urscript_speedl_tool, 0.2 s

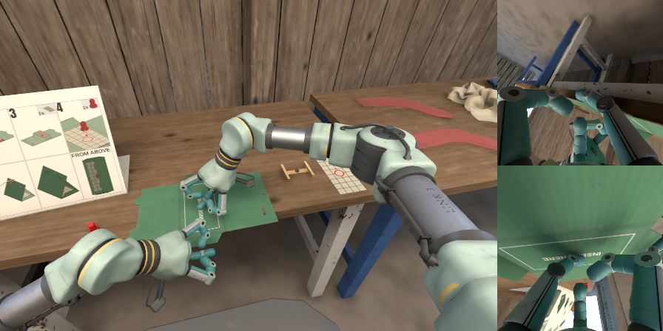R -127 497 426, -48 87 -15, -30 -32 -90, 10, tips 0 0 147, 17 9 108, -17 10 108. L -88 511 297, 60 67 44, -76 65 5, 10, tips 0 0 147, 17 -9 109, -17 -9 108. Base. Camera 514, 0 64 77, 100 0 0

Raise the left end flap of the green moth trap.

speedl(in_tool([0.000, 0.000, 0.000, 0.00, 0.00, 0.00]), a=5) # right
rq_move(230) # right
set_thumb([0.000, 0.000, 0.000]) # right
set_index([0.000, 0.000, 0.000]) # right
set_middle([0.000, 0.000, 0.000]) # right
speedl(in_tool([-0.047, 0.058, 0.027, -0.01, -0.02, -0.02]), a=5) # left
rq_move(238) # left
set_thumb([0.000, 0.000, 0.000]) # left
set_index([0.000, 0.000, 0.000]) # left
set_middle([0.000, 0.000, 0.000]) # left
set_base([0.000, 0.000, 0.00])
